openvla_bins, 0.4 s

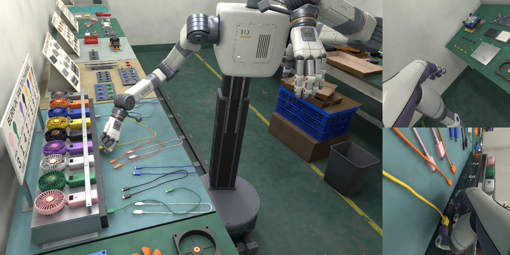R -386 89 1259, -68 69 24, 32 58 -75, 16, tips 18 25 106, 18 68 108, 6 44 68, -10 41 61, -21 40 55. L 262 -115 747, -5 84 54, -4 -54 84, 96, tips 15 12 123, 21 -106 124, 4 -106 125, -13 -107 122, -28 -104 102. Base. Camera 791, 5 -84 -54

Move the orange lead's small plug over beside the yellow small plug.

140 110 121 128 128 128 13 128 132 127 129 122 126 128 128 131 128 128 130 128 128 129 128 128 128 128 128 128 255 128 128 128 128 128 128 128 128 128 128 128 128 128 128 128 128 128 128
